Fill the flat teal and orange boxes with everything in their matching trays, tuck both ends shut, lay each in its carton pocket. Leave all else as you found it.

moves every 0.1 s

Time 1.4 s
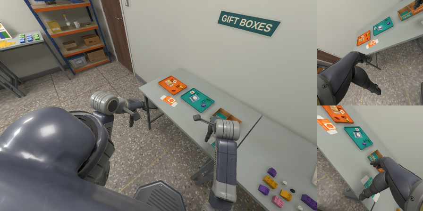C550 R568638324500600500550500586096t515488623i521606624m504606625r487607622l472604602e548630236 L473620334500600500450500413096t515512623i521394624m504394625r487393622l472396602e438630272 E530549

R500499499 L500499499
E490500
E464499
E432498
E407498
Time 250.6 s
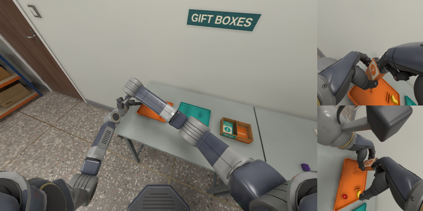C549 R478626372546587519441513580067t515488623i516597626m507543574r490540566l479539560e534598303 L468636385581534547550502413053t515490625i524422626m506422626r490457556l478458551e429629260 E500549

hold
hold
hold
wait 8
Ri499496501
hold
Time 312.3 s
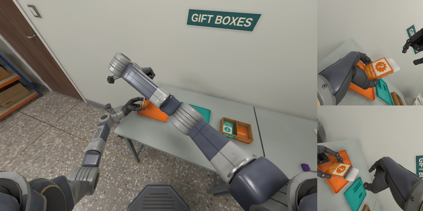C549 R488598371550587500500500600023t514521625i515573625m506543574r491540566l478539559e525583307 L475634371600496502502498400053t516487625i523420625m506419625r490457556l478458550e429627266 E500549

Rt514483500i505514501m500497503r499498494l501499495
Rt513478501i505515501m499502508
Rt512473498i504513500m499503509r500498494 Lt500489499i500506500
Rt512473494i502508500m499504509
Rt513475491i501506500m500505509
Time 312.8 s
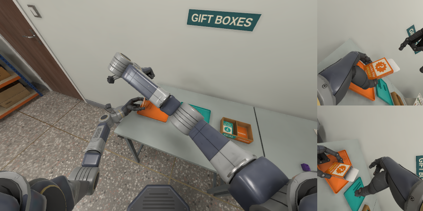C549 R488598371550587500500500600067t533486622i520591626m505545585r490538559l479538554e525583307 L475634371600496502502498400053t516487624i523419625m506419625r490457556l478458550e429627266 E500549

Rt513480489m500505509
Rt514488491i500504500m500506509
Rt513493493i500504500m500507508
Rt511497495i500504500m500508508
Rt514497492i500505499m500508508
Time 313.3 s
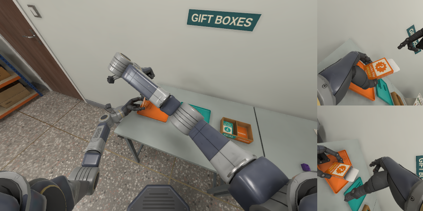C549 R488598371550587500500500600087t554475612i521598626m505556599r490538559l479538554e525583307 L475634371600496502502498400053t516487624i523419626m506419625r490457556l478458550e429627266 E500549

Rt515497491i500506499m500509507
Rt514499492i500506498m500510507
Rt511501494m500510506 Lt499489499 B500499499
Rt511502494i500503499m499511506 B500491492
Rt511502493i500501500m499512505 B499476481
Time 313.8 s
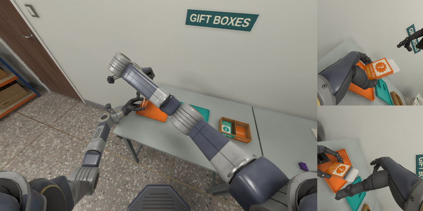C549 R489598371550586500500500600096t575474600i521605624m505572610r490538559l479538554e525583308 L476634371600496502502498400053t514487624i523419626m506419625r490457556l478458550e430627266 E500549

Rt510502493m499512504 B498460469
Rt509502493i501500500m500510504 B497451460
Ri500501500m500507503 B497448458
Ri500501500m500505503 B498453462
Rm500504503 B499464471
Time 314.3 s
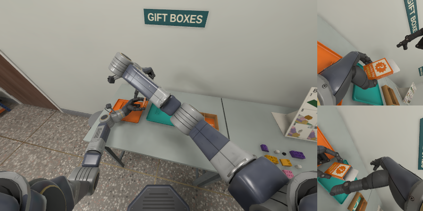C549 R488598371549587500500500600096t586476592i521606624m504586616r490538559l479538554e519583307 L474634371600497502502498400053t514487624i523419626m506419625r490457556l478458550e424627265 E500549

R492499497500500499500m500504503 B499481483
Rm500504503 Lt502489499
Rm500504503
Rm500504502
Rm500505502
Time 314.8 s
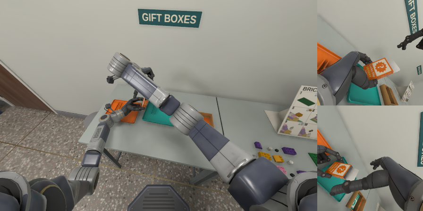C549 R488598371550587500500500600096t586477592i521604625m504592620r490538559l479538554e526583307 L475634371600496502502498400053t515487624i523419626m506419625r490457556l478458550e431627267 E500549

Rm500505502
Rm500504502
R501499499m500504502
Rm500504502
Rm500505502
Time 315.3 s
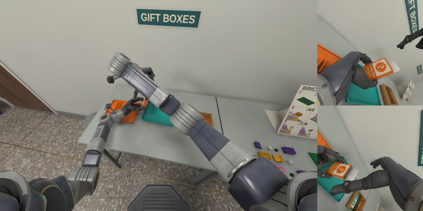C549 R488598371550587500500500600096t586477592i521604625m504600624r490538559l479538554e525583307 L475634371600496502502498400053t515487624i523419626m506419625r490457556l478458550e430627267 E500549

Rm500505501
R500503495501500504500m500505501 L497494497500501505500
R496509487503499511500m500504501 L490486493500502513500
R490518477505499516500 L478483487501503520500
R485527467506499519500 L465489481501503525500
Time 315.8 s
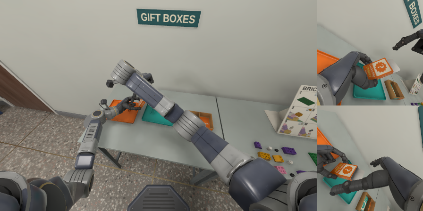C549 R484604365534594505499495600096t586477592i521604625m504607626r490538559l479538554e528591305 L468630367598518499499499400053t515487624i523419626m506419625r490457556l478458550e425627264 E500549

R481533462506498520500 L457498477501504527500
R479535462506498519500 L454504475502504527500
R479535463505499518500 L455509474502504527500e480494490
R480536463505499518500 L456512475502505526500
R479537463505499518500 L456515475503505525500
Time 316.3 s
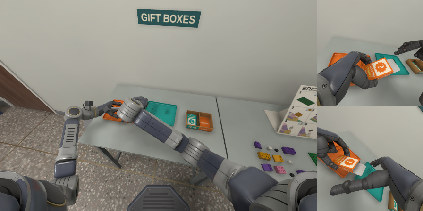C549 R471624345499599516500484599096t586477592i521604625m504607626r490538559l479538554e536615289 L442636354578563495493500400053t515487624i523419626m506419625r490457556l478458550e416625258 E500549

R478537463505498517500 L458518476503504525500
R478538465506498517500 L461522477503504526500
R478539466506499517500 L463526478503504526500
R478540468506499517500 L471528481503504523500e502504484
R477541470506499517500 L482527487503503519500
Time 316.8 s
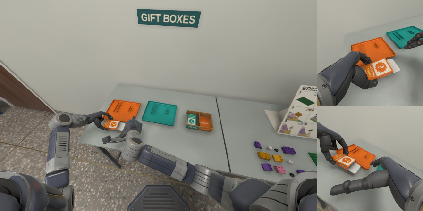C549 R457645328468591526505474596096t586477592i521604625m504606626r490538559l479538554e544629268 L421651343542591495486501401053t515487624i523419626m506419625r490457556l478458550e415626250 E500549

R479539476506499516500 L491521494502502513500
R483533484505499514500 L498512498
R489522492503499509500 L501506499
R495509497501499504500
hold
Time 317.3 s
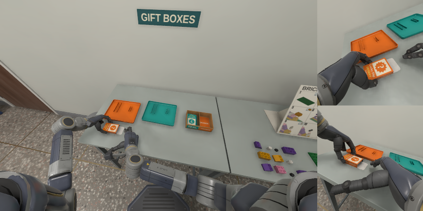C549 R450657322452582531508469595096t586477592i521604625m504606626r490538559l479538554e548632259 L419656342535594496485501401053t515487624i523419626m506419625r490457556l478458550e417627247 E500549

hold
hold
hold
hold
hold
R501499500
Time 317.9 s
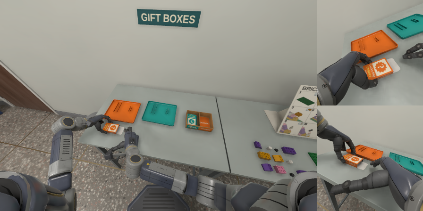C549 R450657322452582531508469595096t586477592i521604625m504606626r490538559l479538554e548632259 L419656342535594496485501401053t515487624i523419626m506419625r490457556l478458550e417627247 E500549

R501499501
hold
hold
hold
R499499499 L499498500499500494500
R496499499 L497498500498500489500
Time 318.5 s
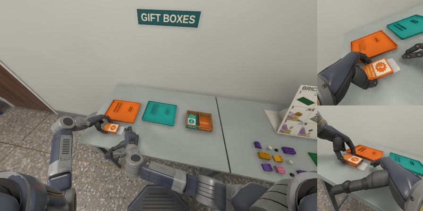C549 R450657323452582531508469595096t586477592i521604625m504606626r490538559l479538554e548632260 L419656342538592495485501401053t515487624i523419626m507419625r490457556l478458550e416627248 E500549

R495499500 L496498500498500487500
R495499500500499500500 L497498500498500486500
R496500500 L497497500498500485500
R497501499 L496497500498500485500
R498503499 L497498499498500488500
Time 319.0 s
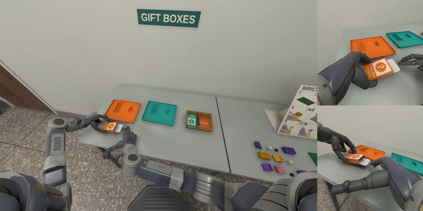C549 R447657323452583530507469595096t586477592i521604625m504606626r490538559l479538554e546631262 L418655343561579491485501401053t515487624i523419626m507419625r490457556l478458550e412624252 E500549

R498503500 L498498500499500492500
R495503501e496497509
R492502501
R493500501 L502500498501500504500
R494499500 L503500498501500508500
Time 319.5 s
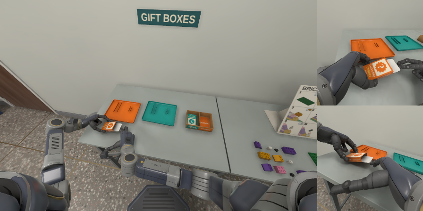C549 R444659324452582530507469595096t586477592i521604625m504606626r490538559l479538554e543630265 L418654343565575491485501401053t515487624i523419626m506419625r490457556l478458550e412624252 E500549

R496499499 L504499498501500509500
R498499499 L504499498502500509500
R499500500 L504500499502500510500e503502493
R498501500 L504500499502500511500
R497501500 L504500499502500512500
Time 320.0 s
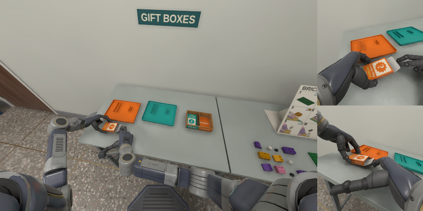C549 R442659324452582530507469595096t586477592i521604625m504606626r490538559l479538554e542629267 L419655342550586493485501401053t515487624i523419626m506419625r490457556l478458550e414625249 E500549

R497500499 L504500499502500511500
R498499499 L504501498502500510500
R498498500 L504501498501500509500
R497496500 L503500499501500506500
R496494500
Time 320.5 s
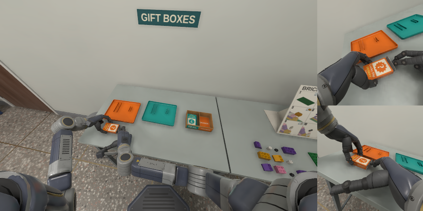C549 R440659324452582530507469595096t586477592i521604625m504606626r490538559l479538554e540628268 L419656342535594496485501401053t515487624i523419626m507419625r490457556l478458550e417627247 E500549

R495496500
R494498500
R494500501
R495501500
R497501499i500502499
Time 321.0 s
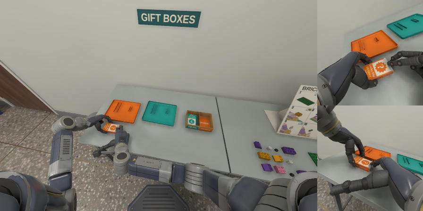C549 R436658325452582530507469595096t586477592i520605625m504606626r490538559l479538554e537627270 L419656342534594496485501401053t515487624i523419626m506419625r490457556l478458550e417627247 E500549

Ri501503499
R503499499500501497500i502504499
R507497498500502493500i504505498
R510496498499502491500i504503499
R513496497499502491500i501500500
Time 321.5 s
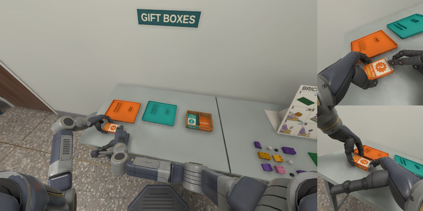C549 R439658324460586531507469595096t586477592i523607624m504606626r490538559l479538554e536626271 L420656342535594496485501401053t515487624i523419626m506419625r490457556l478458550e417627247 E500549

R514497496499503492500i498499500
R513498496498502494500
R508499497498501495500
R504500499499501497500i499499501
R502500499
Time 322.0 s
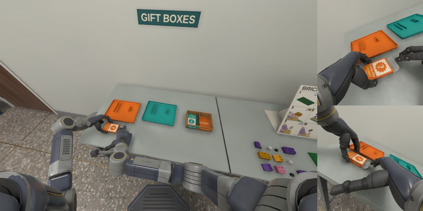C549 R444657323471591530507471595096t586477592i521606624m504606626r490538559l479538554e535626271 L419656342534594496485501401053t515487624i523419626m506419625r490457556l478458550e417627247 E500549

Lt500489499i501506499m499504499
Ri500501500
Ri500501500
hold
hold
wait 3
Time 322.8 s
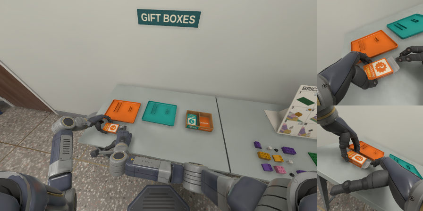C549 R444657323471591530507471595096t586477592i521606624m504606626r490538559l479538554e536626270 L419656342534594496485501401053t514487624i524420625m506419625r490457556l478458550e417627247 E500549

R500501499
R499502499
R498502499 Lt502489499i499506500m500504500
R498502500
R498502500
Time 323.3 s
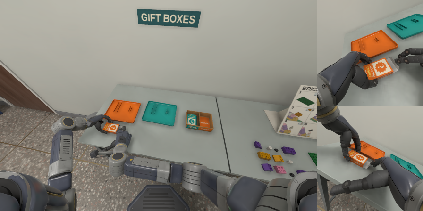C549 R443659323471591530507471595096t586477592i521606624m504606626r490538559l479538554e535626271 L419656342534594496485501401053t515487624i524419625m506419625r490457556l478458550e417627247 E500549

R498502500
R498502499
R498502499
R498501500
R498501500
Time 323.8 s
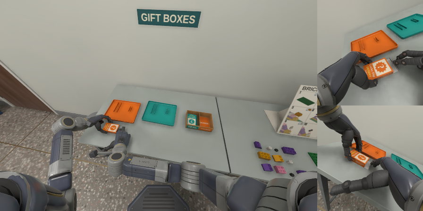C549 R441660323471591530507471595096t586477592i521606624m504606626r490538559l479538554e533625271 L419656342534594496485501401053t515487624i524419626m506419625r490457556l478458550e417627247 E500549

R498501499
R498501499i500499500
R499501500i501497501
R499500500500499502500i501494502
R499500500500498504500i501493502
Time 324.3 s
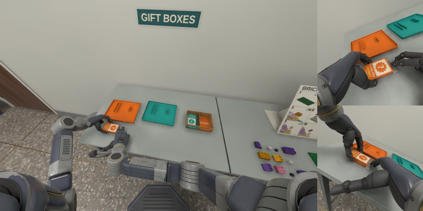C549 R440661324469590530507471595096t586477592i522603625m504606626r490538559l479538554e533625272 L419656342534594496485501401053t515487624i524419626m506419625r490457556l478458550e418627247 E500549

R500500500501497505500i500493502
R500500499501497504500i499493502
Ri498493502
Ri498496501
Ri499502499
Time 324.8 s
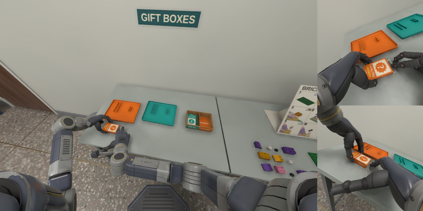C549 R440660324464588530505470595096t586477592i519599626m504606626r490538559l479538554e535626271 L419656342534594496485501401053t514487624i524419626m506419625r490457556l478458550e417627247 E500549

Ri501509497
R502501499500499501500i503512496
R502501500500497502500i504510496
R502500500500497503500i504510496
R502499500501497504500i501501499
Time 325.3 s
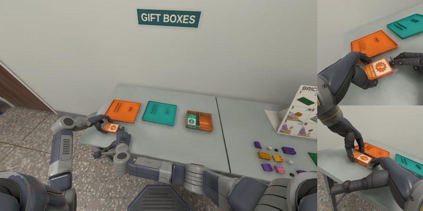C549 R440661324460587529503470595096t586477592i524613621m504606626r490538559l479538554e537627270 L419656342534594496485501401053t515487624i524419626m506419625r490457556l478458550e417627247 E500549

R502499500501497503500i498496502
R501499499501496503500
R502499500501496503500i498495502
R503499500500496502500i499497501
R503499501500496502500
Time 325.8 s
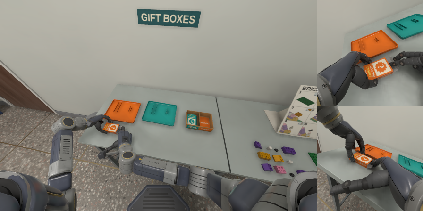C549 R440661324454585526497469595096t586477592i521606624m504606626r490538559l479538554e541629268 L419656342534594496485501401053t515487624i524419626m506419625r490457556l478458550e417627247 E500549

R502498500500495503500
R502499500500495503500
R502499500500496502500
R502499500500495502500m500500499
R503499500500495502500i500498501m501500499
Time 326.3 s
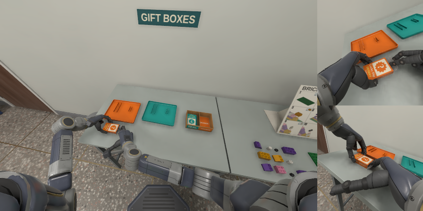C549 R441660324448583522490469595096t586477592i521605624m504606625r490538559l479538554e545630265 L419656342534594496485501401053t516487624i524419626m506419625r490457556l478458550e417627247 E500549

R503499500500495501500i500495502m501500499
R502498501500495501500i500493502m501501499
R502498501500495502500m501503500
R502499500500494502500i500497501m502505500
R502499500500494502500i499497501m502506500
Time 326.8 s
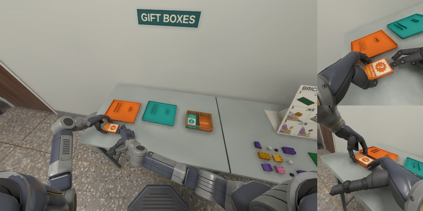C549 R442660325444581516482469593096t586477592i522602626m503606625r490538559l479538554e549631264 L419656342534594496485502401053t515487624i524419626m506419625r490457556l478458550e417627247 E500549

R501498500500494502500i499498501m503506500
R500497500499494502500i498501499m504506500
R500497501500494503500i498505498m505507499
R499497500500496503500i498509496m507507498
R499498500500498502500i498511495m507505497 L502499499
